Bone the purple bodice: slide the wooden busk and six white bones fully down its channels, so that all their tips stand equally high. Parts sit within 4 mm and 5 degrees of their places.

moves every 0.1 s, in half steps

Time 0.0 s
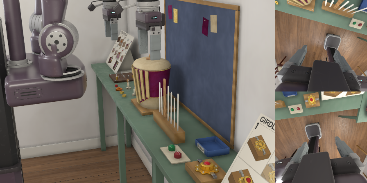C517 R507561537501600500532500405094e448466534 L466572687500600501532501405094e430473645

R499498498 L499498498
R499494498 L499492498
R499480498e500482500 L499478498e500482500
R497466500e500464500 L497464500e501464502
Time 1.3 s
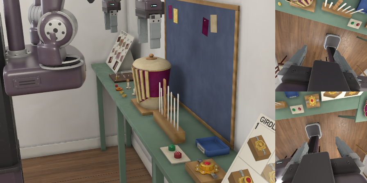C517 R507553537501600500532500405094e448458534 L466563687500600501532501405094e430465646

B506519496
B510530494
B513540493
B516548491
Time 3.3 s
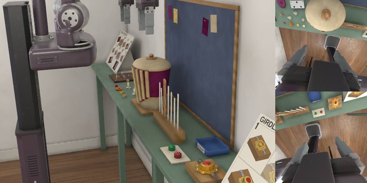C517 R506553604501600500522500403094e447458607 L480563757500600501522501403094e440465719

hold
hold
hold
L499500493500498500460
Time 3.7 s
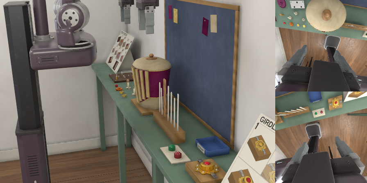C517 R506553605501600500522500403094e447458607 L480563758500600500522500403094e440465720

L510510478500488500460
L523520462500478500460
L533530446500470500466
L536534438500464500500
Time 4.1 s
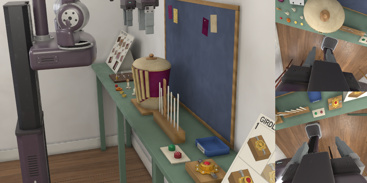C517 R506553604501600500522500402094e447458607 L485568750500600501536501407024e443466718

L539536435500462500500
L539536435500462500500
L538536434499462498500
L539536435500462497500
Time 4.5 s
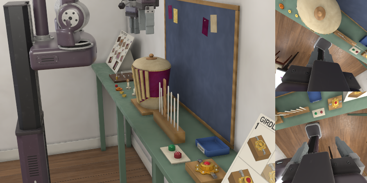C517 R506553604501600500522500403094e447458607 L493576737499600501561501421024e451469715

L539536435500462497500
L538536436499464498500
L539538435499462498500
L539538435499462498500
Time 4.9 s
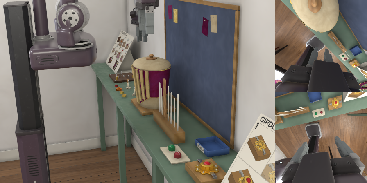C517 R506553604501600500522500402094e447458607 L502584723499600501581501441024e460474711

L538536434499462498500
L539536435499462498500
L539536435499462498500
L538538436499462498500
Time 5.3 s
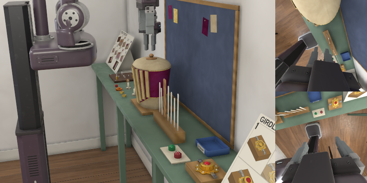C517 R506553604501600500522500402094e447458607 L511592709499600501594501466024e469480704

L536540438499462498500
L536542438500462497500
L536544440500462497500
L533548443499462498500
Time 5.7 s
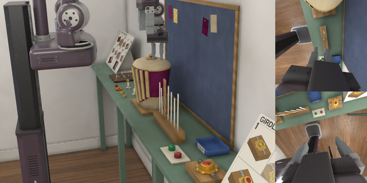C517 R506553604501600500522500402094e447458607 L519601696499600501600501494024e478489697

L530556448499462498500
L526562457499464498500
L519560470500468497500
L510550484500474497500
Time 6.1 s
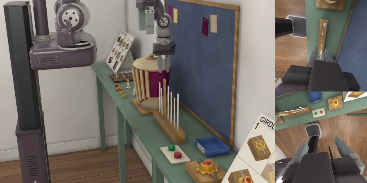C517 R506553604501600500522500403094e447458607 L525614687499600501598501521024e486501691

L502528493499486498500
L497508500
hold
hold
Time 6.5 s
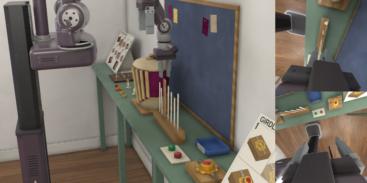C517 R506553604501600500522500402094e447458607 L526618686499600500596501527024e487504691

hold
L500500500
L500508503
L500522506
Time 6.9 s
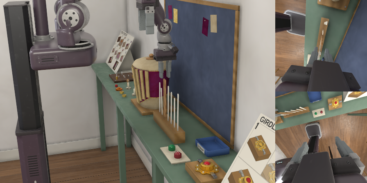C517 R506553604501600500522500402094e447458607 L526619686499600500596501527024e487504691

L500532506499500498490
L498532504
L497522503
L498508501
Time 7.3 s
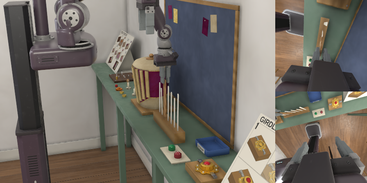C517 R506553604501600500522500402094e447458607 L526625687500600500596500527014e489509691

hold
hold
L497498500502500499486
hold
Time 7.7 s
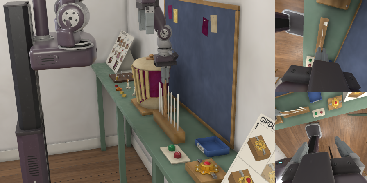C517 R506553604501600500522500402094e447458607 L526625687500600500596500527004e489510691

L497498500500500500500
hold
L498488501
L498470501
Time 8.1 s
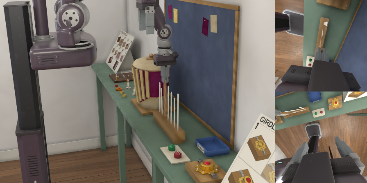C517 R506553604501600500522500402094e447458607 L526624687500600500596500527004e489509691

L498446501
L497422500
L481412503
L454414505502500499500
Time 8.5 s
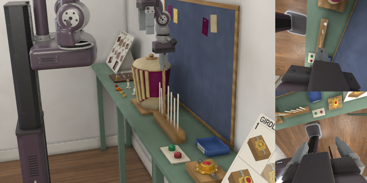C517 R506553604501600500522500402094e447458607 L524608687501600500596499527004e483497692

L435420516500500497500
L432426534500500497500
L435432553502500499500
L442438568
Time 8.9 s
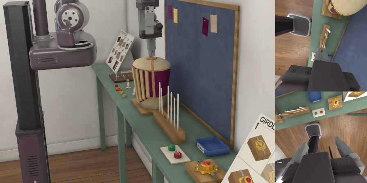C517 R506553604501600500522500402094e447458607 L510592695504600500596496526004e469481696

L444442576502500499500
L445444581
L444448579503500497500
L442450580
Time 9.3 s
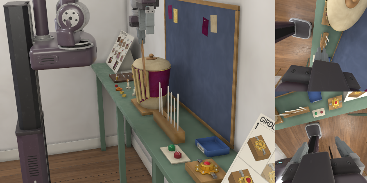C517 R506553604501600500522500402094e447458607 L499581712507600501596493526004e455471704

L441452582503500497500
L441456582
L441460585503498497500
L442462586503498497500
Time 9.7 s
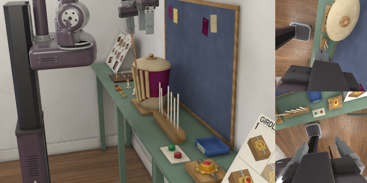C517 R506553604501600500522500402094e447458607 L487572729510599502596490527004e441465709

L440466587503500497500
L445470589
L452474583503500500500
L464480572503500500500
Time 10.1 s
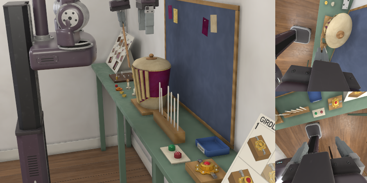C517 R506553604501600500522500402094e447458607 L477566747512599502596488526004e433463711

L476488549503500500500
L490494525
hold
hold
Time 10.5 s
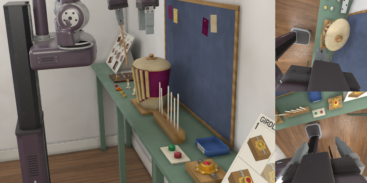C517 R506553604501600500522500402094e447458607 L475565752511599503596488526004e432463713

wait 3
L497498500
hold
hold
L508500503
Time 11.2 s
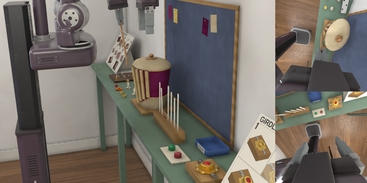C517 R506553604501600500522500402094e447458607 L475565752511599503596488526004e432463713

L519504507
L526508509
L528510508
L524510506
